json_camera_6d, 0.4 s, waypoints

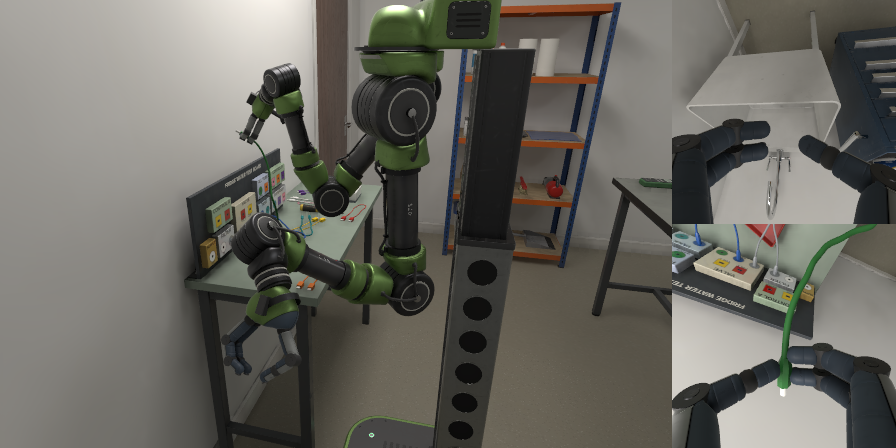R -268 -253 1284, -54 72 44, 11 58 -81, 6, tips 0 -11 127, 12 11 130, -12 11 130. L -135 250 702, -27 94 -20, 90 17 -41, 26, tips 0 22 129, 12 -21 130, -12 -21 130. Base. Camera 1544, 0 -93 -37
{"right": {"position": [-0.268, -0.253, 1.284], "rotation": [0.835, 0.386, 0.392, 0.115, 0.575, -0.810], "gripper": 0.006, "thumb": [0.000, -0.011, 0.127], "index": [0.012, 0.011, 0.130], "middle": [-0.012, 0.011, 0.130]}, "left": {"position": [-0.135, 0.250, 0.702], "rotation": [0.355, 0.287, 0.890, 0.896, 0.169, -0.411], "gripper": 0.026, "thumb": [0.000, 0.022, 0.129], "index": [0.012, -0.021, 0.130], "middle": [-0.012, -0.021, 0.130]}, "base": [0.000, 0.000, 0.000]}

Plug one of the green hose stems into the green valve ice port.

{"right": {"position": [-0.255, -0.355, 1.405], "rotation": [0.818, 0.504, 0.275, -0.072, 0.566, -0.821], "gripper": 0.000, "thumb": [0.000, -0.001, 0.121], "index": [0.012, 0.003, 0.125], "middle": [-0.012, 0.001, 0.125]}, "left": {"position": [-0.135, 0.249, 0.703], "rotation": [0.355, 0.287, 0.890, 0.896, 0.168, -0.411], "gripper": 0.026, "thumb": [0.000, 0.023, 0.129], "index": [0.012, -0.021, 0.131], "middle": [-0.012, -0.022, 0.130]}, "base": [0.000, 0.000, 0.000]}
